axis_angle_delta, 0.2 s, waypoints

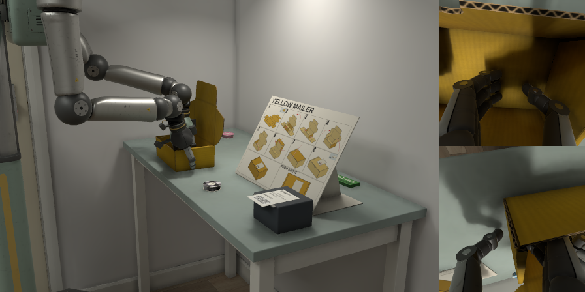R 490 -130 30, 34 14 -93, 9 98 18, 30, tips 0 -24 145, 23 23 146, 0 23 147, -23 23 147. L 536 22 20, 0 0 -100, 9 100 0, 35, tips 0 27 145, 23 -26 146, 0 -26 146, -23 -24 146. Base. Camera -198 -1560 526, 48 84 -27, 87 -49 0

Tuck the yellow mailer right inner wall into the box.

right position: 0.1 0.1 0.6; rotation: -0.36 0.93 0.00 1.3; gripper: 4.5; thumb: 0.0 -0.8 0.0; index: 0.0 0.8 0.0; middle: 0.0 0.8 0.0; ring: 0.0 0.8 0.0
left position: -0.3 0.2 -0.8; rotation: 0.52 0.77 0.38 0.4; gripper: 3.2; thumb: 0.0 -0.2 0.1; index: 0.0 0.0 0.1; middle: 0.0 0.2 0.0; ring: 0.0 -0.1 0.1
base: 0.0 0.0 0.0
